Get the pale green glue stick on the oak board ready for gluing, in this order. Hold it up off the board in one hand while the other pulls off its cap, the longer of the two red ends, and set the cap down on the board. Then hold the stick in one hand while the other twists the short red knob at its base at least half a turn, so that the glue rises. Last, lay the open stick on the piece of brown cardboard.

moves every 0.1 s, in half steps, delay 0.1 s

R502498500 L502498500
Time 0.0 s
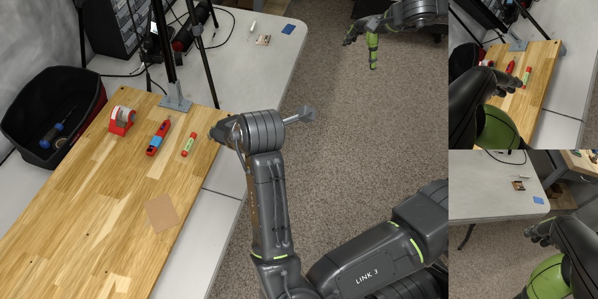C553 R593662452500600500458500591096t515488623i521606624m504606625r487607622l472604602e677633443 L508656364501600500542499409096t515512623i521394624m504394625r487393622l472396602e528658288

Lm500502500
Li498500500m500519499r500511501l500502501
R504498498 L504496498i496500500m500544485r500542494l502524507
Li495500500m502554462r502563467l506554496
Lm502540457r503550448l507560468
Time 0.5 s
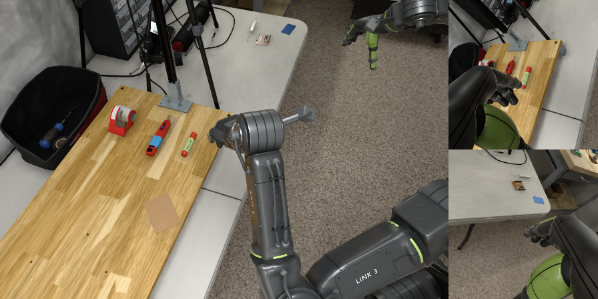C553 R593662452500600500458500591096t515488623i521606624m504606625r487607622l472604602e677633443 L508656364501600500542499409080t515512623i517394624m504440608r488439612l474425609e528658288

Li498500500m502517470l505537455
Ll501510466
Lm500501494l500500486
Lm500500495r500499495l500499494
hold
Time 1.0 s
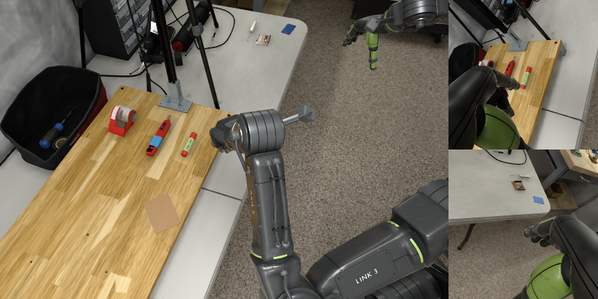C553 R593662452500600500458500591096t515488623i521606624m504606625r487607622l472604602e677633443 L508656364501600500542499409072t515512623i515394624m506457576r490461569l478462562e528658288

Ri501500500r500489501l500498501 Lr500500498
Ri502500500m501500500r500458494l502476507 Lr500500499
Ri502500500m502500500r502437467l506446496
Rm502500500r503451448l507440468
Rl505463455
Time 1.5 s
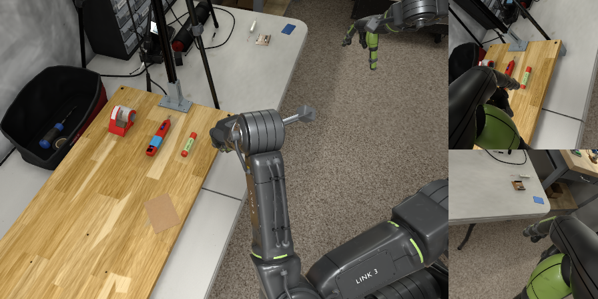C553 R593662452500600500458500591096t515488623i523605624m506606625r489543590l477549597e677633443 L508656364501600500542499409072t515512623i515394624m506457574r490460566l479461560e528658288

Rl501490466
Rl500500486
Rt500501500i500499500m500499500r500500495l500501494 Lt500499500i500501500
R502496496500498502500t500512501i500485501m500488500 L498502506500496500500t500488501i500511501
R500494494502496504500 L491510517500492500500t500488501i500513501
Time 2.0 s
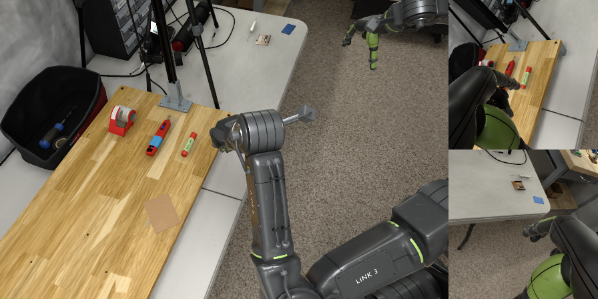C553 R593662452500600500458500591096t515489623i523604625m506605625r490540568l478539561e677633443 L508656364501600500542499409070t515511623i515396624m506457574r490460566l479461560e528658288

R495492488504492506500t500514501i501487500m500488500 L476522533500484502500t500485501i500515501
R491488480506488508500t500512500i501489500m500488500 L463534552500474502500t500487500i500514500
R489486475509486510500t500513500i500488500m500488500 L451546565500466500500t500487500i500513500
R487484473509484512500t500512500i500489500m500488500 L446550573502462500500t500493500i500506500
R487484473509482512500t500504500i500495500m500495500 L446552575502462502500t500488499i500510499m500500499r500500499l500500499
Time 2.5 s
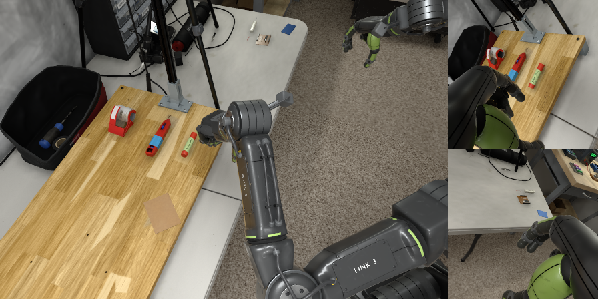C553 R589659447492600506449491585053t515512624i524579625m506582625r490540566l479539560e678633443 L497667378502600499563498422035t515488624i515420625m506457574r490460566l479461560e525648292

R489486473509482512500t500503500i500497500m500495500 L446552577502462502500t500497500i500504500m500500501r500499500
R489486473511482511500t500503500i500499500m500496500 L446552577502462502500t500497500m500500501
R487484473511482511500t500499500m500499500 L444552577502462504500t501491499i501510499m500500499r500500499e489424587
R487484473509482512500t500508499i500496499m500496499r500500499l500500499 L450554571502464504500t501479496i502522495m500500497r500500497l501500498e491448595
R487484473509482512500t500501500i500499500m500499500r500501500 L455558564502468502500t499501500i499497500m500499500r500501500l501500501
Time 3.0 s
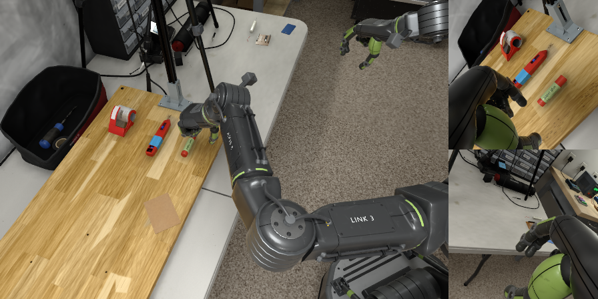C553 R585656441482598512438479575047t515515624i524576625m506577625r490540566l479539560e679634444 L483681397501600499584499445019t516478624i516431624m506457573r490460565l478461559e522630306

R489486473509484512500t500508499i499497500m500495499r500500499 L463558554502474502500t499509501m500500502r500500501
R489486475509484510500t500498500i500502500m500501500r500500501 L472558544502480502500m500500502r500500502e502488582
R491488478506486508500i500502500l501500501 L480546531502486502500e506490566
R495490484504490506500 L487530521502490502500e507490548
R499494490 L495514510
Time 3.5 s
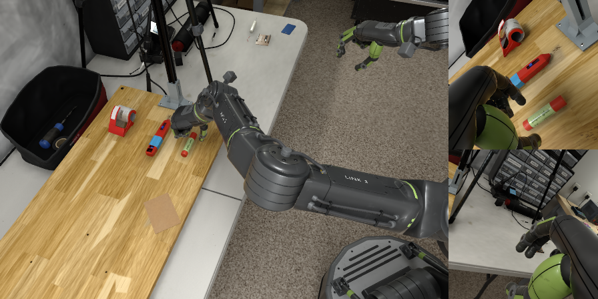C553 R581652434471594516430468563043t515518624i524576625m506576625r490540567l479539560e680634444 L474696409500600500593500463027t515482624i515424625m506457574r490460566l479461560e523624331

Rr500500499 L500504504
R502500498500500502500
L502496498500500500500
hold
L504496500
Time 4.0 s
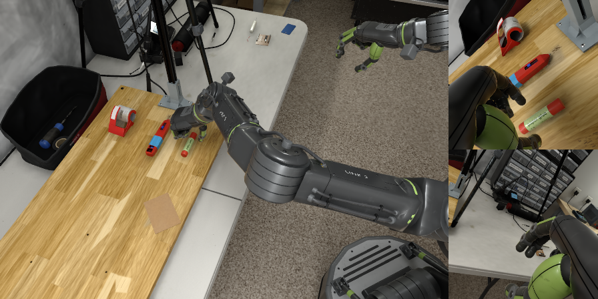C553 R580652434470594516430467563044t515517624i524576625m506576625r490540566l479539560e680635444 L474697409500600500593500464028t515483624i515424625m506457574r490460566l479461560e523623332

hold
R504496500
R506496500
hold
R504496498
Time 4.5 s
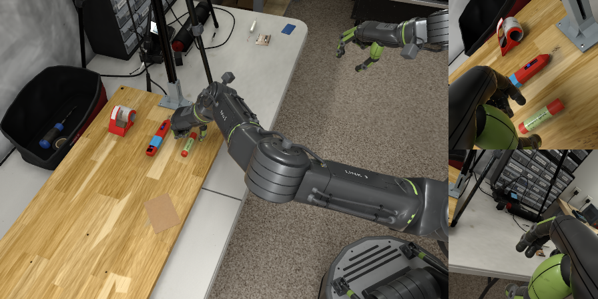C553 R581652434470594516430467563044t515517624i524576625m506576625r490540566l479539560e680635444 L474697409500600500593500464028t515483624i515424625m506457574r490460566l479461560e523623332

hold
hold
L502502506500498500500t500499500
L501510514t501494500i501505500m500500499r500500499l500500499
L501518526500496500500t500497500i500503500m500499500r499500500e506502542
L502524534500494500500t500495500i500505500m500500499r500500499e511500557
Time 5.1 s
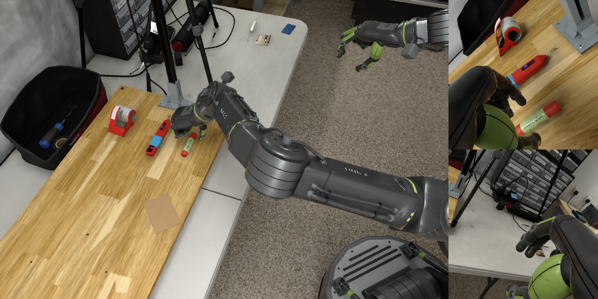C553 R581652434470594516430467563044t515517624i524576625m506576625r490540566l479539560e680634444 L474700412500600500594499465023t515479624i515427625m506456574r490460566l479461559e524624337

L504528534t500499500i500501500m500500501r500500501e511506555
L503528526500496502500t500495500i500505500m500500499r500500499
L503526514t500499500i500502500m500500501r500500501l500500501
L502520504t500495499i500505499m500500499r500500499l500500499
L502514500t500497500i500503500m500500501r500500501l500500501
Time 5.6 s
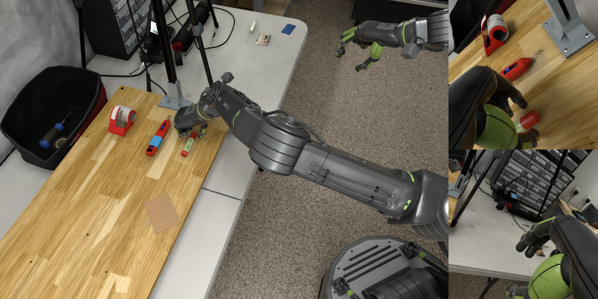C553 R581652434470594516430467563044t515517624i524576625m506576625r490540566l479539560e680634444 L474707418500600499595500469017t515476624i515430625m506457574r490460566l479461559e526626346

L502508498
L502502500t500498501i500502501l500500501
Lt500499500i500501500
Lt501491498i501509498m500500498r500500498l500500498
Lt501482495i502517495m500500497r500500497l501500497
Lt501481494i502518494m500500497r500500497
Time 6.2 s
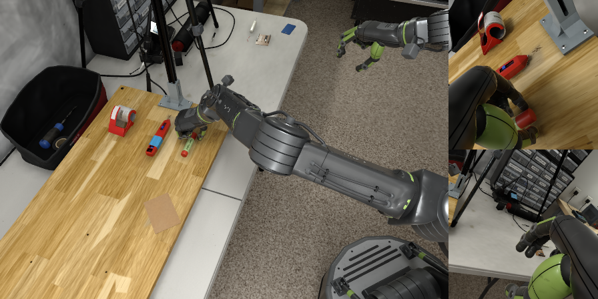C553 R581652434470594516430467563044t515517624i524576625m506576625r490540566l479539560e680634444 L474709418500600499595500468010t515471624i516436625m506457574r490460566l478461560e525627347

Lm500500497r500500497l501499497
Lt502484495m500500497r500500497
Li503516495m500500497r500500497l500500498
Lm500500497r500500497l500500498
Lm500500497l500500498
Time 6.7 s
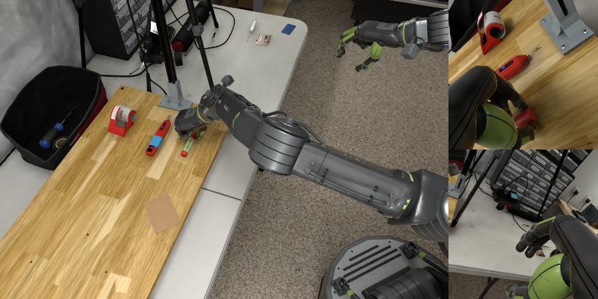C553 R581652434470594516430467563044t515517624i524576625m506576625r490540566l479539560e680634444 L474709418500600499595500468005t515467623i516438624m506456569r490460561l479460555e525627347

Lm500500497r500499497l500499498
hold
Lm500499498l500499498
L506496498m500499498r499499499
hold
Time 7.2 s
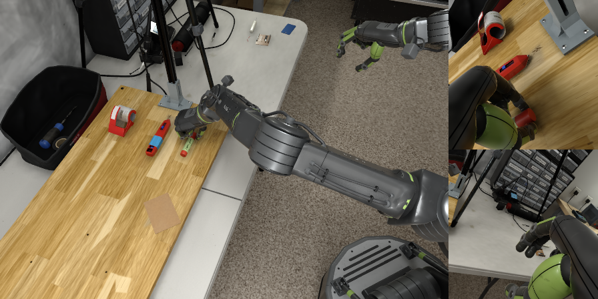C553 R581652434470594516430467563044t515517624i524576625m506576625r490540566l479539560e680634444 L474709418500600500595500468005t515467623i516439625m506456565r490459558l478459552e525627347

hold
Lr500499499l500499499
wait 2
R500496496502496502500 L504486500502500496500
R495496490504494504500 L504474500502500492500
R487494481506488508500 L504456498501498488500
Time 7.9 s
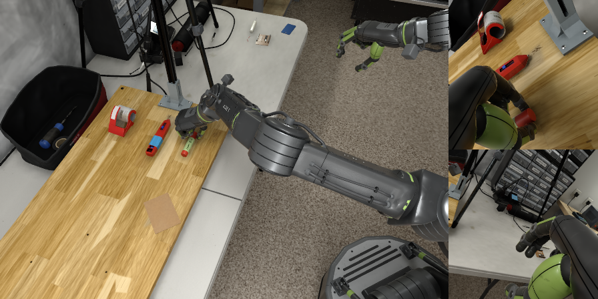C553 R580652434469594517429466561044t515517624i524576625m506576625r490540566l479539560e680635444 L474707418502600500595498468005t515467623i516439625m506455563r490458556l478458551e525626346

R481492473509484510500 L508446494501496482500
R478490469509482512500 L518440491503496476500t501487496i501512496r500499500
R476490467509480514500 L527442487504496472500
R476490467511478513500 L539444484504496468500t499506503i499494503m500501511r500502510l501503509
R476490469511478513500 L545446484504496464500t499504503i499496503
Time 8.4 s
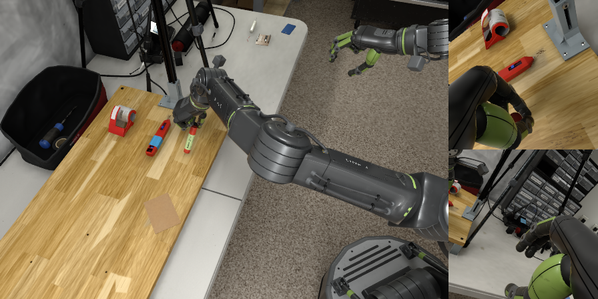C553 R573650426458589518424454546044t515517624i524576625m506576625r490540566l479539560e679636444 L479694416522597503594480472000t516458621i517448623m507456563r490457556l478458551e525623341

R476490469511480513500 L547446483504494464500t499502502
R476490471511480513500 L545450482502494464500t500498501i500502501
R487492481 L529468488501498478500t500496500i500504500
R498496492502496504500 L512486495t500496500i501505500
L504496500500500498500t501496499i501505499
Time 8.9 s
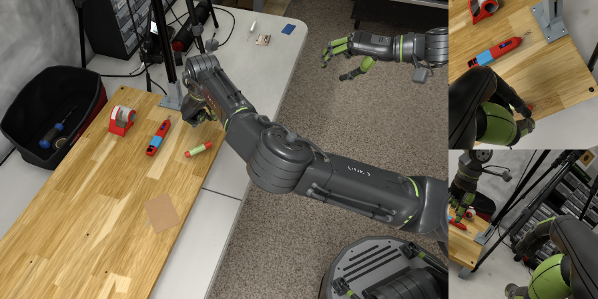C553 R567648420447583518423444530044t515517624i524576625m506576625r490540566l479539560e677639444 L489683413547588507586456474000t515459624i516446626m506456574r490460566l479461560e524621335

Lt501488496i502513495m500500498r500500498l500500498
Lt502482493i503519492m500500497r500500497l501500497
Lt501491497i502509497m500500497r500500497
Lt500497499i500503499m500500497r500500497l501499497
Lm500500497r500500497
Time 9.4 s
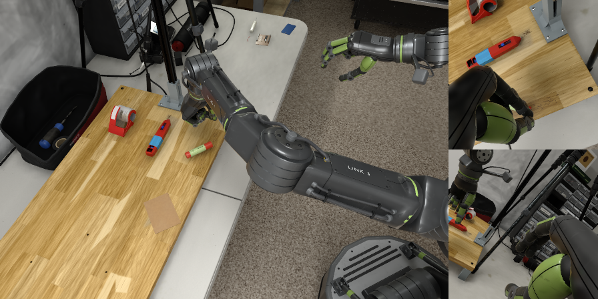C553 R567648420447583518423444530044t515517624i524576625m506576625r490540566l479539560e677640444 L489683413547588507586456474000t515458624i518448626m507456571r490460563l479461557e524622336

Lm500500497
Li501504499r500499499l500499499
L502498498500502502500t501500499i501500500
L502500496502506504500t500511500i499489501m500500503r500500502l500500502
L498504492502514508500t500522500i498478500m500500506r500502503
L495506490503520512500t500523500i498477499m500500506r500502504
